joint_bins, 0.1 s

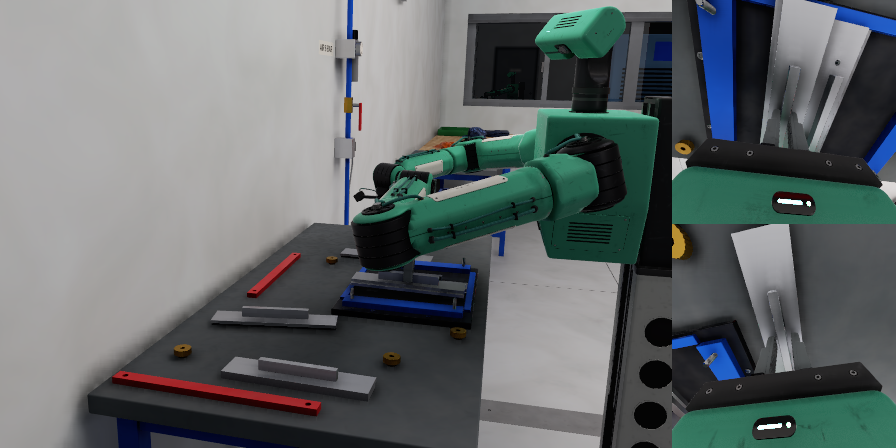R joints 74 55 -85 113 78 -86 61, 524 -263 882, 0 0 -100, -4 -100 0, 22. L joints 74 30 -86 125 75 -95 93, 419 63 912, 3 -1 -100, -1 -100 1, 12. Torso joints 631. Base. Camera 251 1453 1356, 23 -95 -23, -97 -24 1

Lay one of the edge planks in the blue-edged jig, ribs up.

128 128 128 129 127 129 128 0 127 128 127 128 126 129 128 0 128 128 128 128
